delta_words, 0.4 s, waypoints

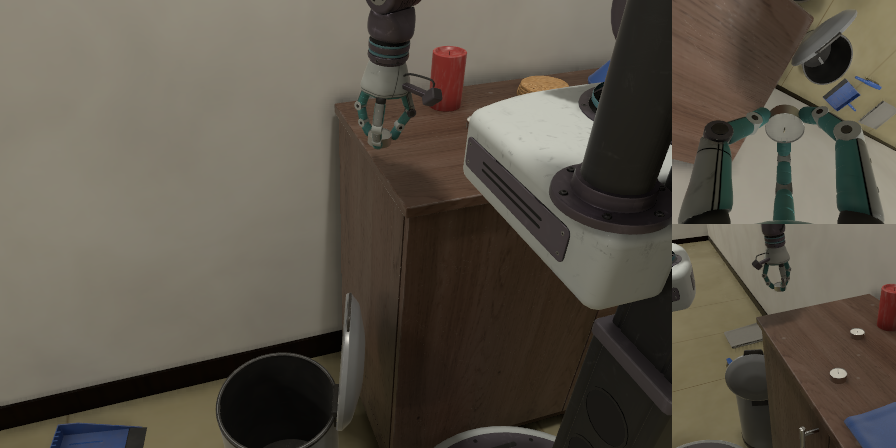R 64 411 807, -5 100 6, -96 -3 -28, 32, tips 0 -22 123, 20 12 123, -20 12 123. Camera 1297, -1 59 81, 100 2 0

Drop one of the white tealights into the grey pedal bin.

R left 129 down 35 near 63 tipaway 1 tipleft 5 close 15t500512495i485491493m515492493
